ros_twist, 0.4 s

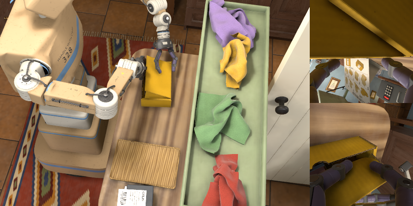R 406 63 99, 15 58 -80, -8 81 57, 26, tips 0 -22 146, 0 21 147. L 514 70 94, 22 -79 -57, 74 51 -43, 66, tips 0 40 146, 0 -42 147. Base. Camera 584 -960 1646, -6 48 -88, 99 14 1

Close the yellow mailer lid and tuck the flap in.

right_twist: {linear: {x: -0.062, y: -0.008, z: 0.029}, angular: {x: 0.00, y: 0.00, z: 0.00}}
right_gripper: {position: 0.024}
right_thumb: {thumb_x: 0.000, thumb_y: 0.003, thumb_z: -0.001}
right_index: {index_x: 0.000, index_y: 0.000, index_z: 0.000}
left_twist: {linear: {x: -0.011, y: 0.009, z: -0.019}, angular: {x: 0.12, y: -0.45, z: -0.32}}
left_gripper: {position: 0.066}
left_thumb: {thumb_x: 0.000, thumb_y: 0.000, thumb_z: 0.000}
left_index: {index_x: 0.000, index_y: 0.000, index_z: 0.000}
cmd_vel: {linear: {x: 0.000, y: 0.000}, angular: {z: 0.000}}
